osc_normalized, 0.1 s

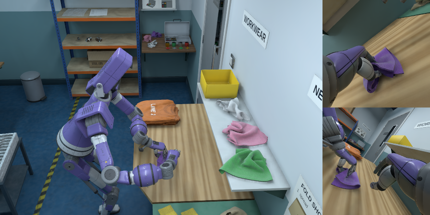R 504 -241 932, 20 54 -82, 28 77 57, 30, tips 15 24 124, 21 69 125, 4 69 125, -13 70 121. L 449 -87 803, 25 0 -97, -97 0 -25, 6, tips 17 -34 124, 22 -55 126, 8 -55 126, -13 -49 122. Base. Camera 362 -1475 2141, 5 83 -56, 100 -5 1

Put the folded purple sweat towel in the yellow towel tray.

[0.000, 0.000, 0.000, 0.000, 0.000, 0.000, 0.36, 0.000, 0.000, 0.000, 0.000, 0.000, 0.000, 0.000, 0.000, 0.000, 0.000, 0.000, 0.000, 0.002, 0.000, 0.025, 0.000, -0.028, 0.000, 1.00, 0.000, 0.000, 0.000, 0.000, 0.000, 0.000, 0.000, 0.000, 0.000, 0.000, 0.000, 0.000, 0.000, 0.000, 0.000]
